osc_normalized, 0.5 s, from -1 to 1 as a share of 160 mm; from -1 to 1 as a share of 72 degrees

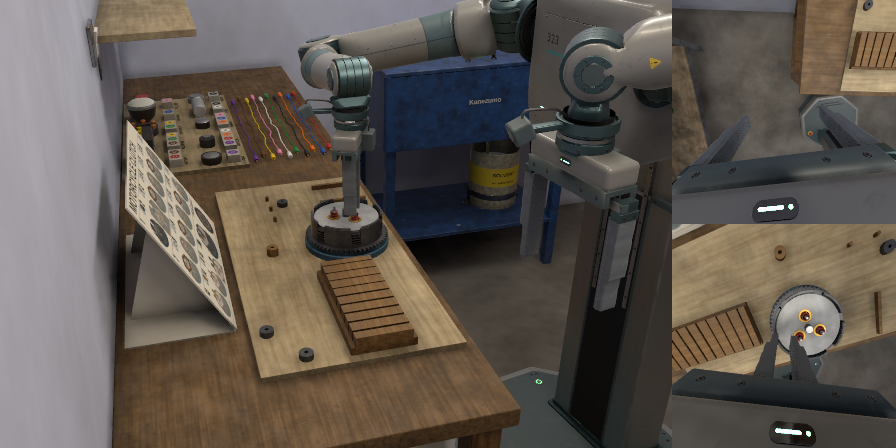R 478 -184 923, 0 0 -100, -60 -80 0, 22. L 455 391 1080, 0 0 -100, 0 -100 0, 128. Base. Camera 1021 976 1552, -36 -81 -46, -91 41 -2

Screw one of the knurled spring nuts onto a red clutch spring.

[0.327, 0.430, 0.001, -0.004, -0.001, 0.283, 0.33, 0.002, 0.003, -0.002, 0.000, 0.000, 0.000, -1.00, 0.000, 0.000, 0.000]
